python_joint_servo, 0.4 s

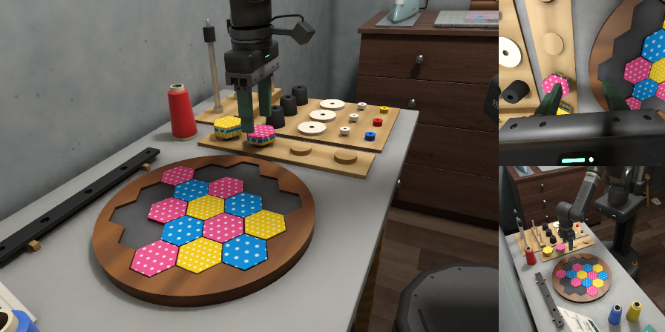R joints -10 53 78 0 49 29, 618 34 92, 0 1 -100, 33 94 1, 64. Torso joints 508. Camera 556 608 334, 12 -85 -51, -99 -10 -7
arm.servo_j([-0.176, 0.920, 1.356, 0.008, 0.862, 0.511])
arm.gripper.move(0.064)
torso.move(0.508)

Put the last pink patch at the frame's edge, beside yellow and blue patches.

arm.servo_j([-0.075, 0.962, 1.361, -0.001, 0.815, 0.408])
